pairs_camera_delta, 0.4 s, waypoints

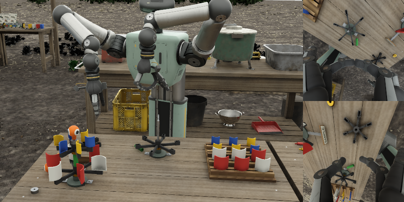R -256 47 1560, 9 98 17, -8 -16 98, 34, tips 0 -29 145, 23 103 129, 0 22 146, -23 103 129. L -19 -46 1467, -1 95 32, -89 14 -43, 0, tips 0 10 128, 23 -91 138, 0 -4 130, -23 -94 136. Base. Camera 1550, 1 -95 -31

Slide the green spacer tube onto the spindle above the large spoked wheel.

R: position x=+50 y=+28 z=+9 rotation rx=-5.9 ry=-35.7 rz=-7.1 grip=-5 thumb thumb_x=+0 thumb_y=+5 thumb_z=+0 index index_x=+0 index_y=+0 index_z=-1 middle middle_x=+0 middle_y=-1 middle_z=+0 ring ring_x=+0 ring_y=+0 ring_z=-1 | L: position x=+0 y=+0 z=+0 thumb thumb_x=+0 thumb_y=-2 thumb_z=-1 index index_x=+0 index_y=+0 index_z=+0 middle middle_x=+0 middle_y=+2 middle_z=-1 ring ring_x=+0 ring_y=-2 ring_z=-2
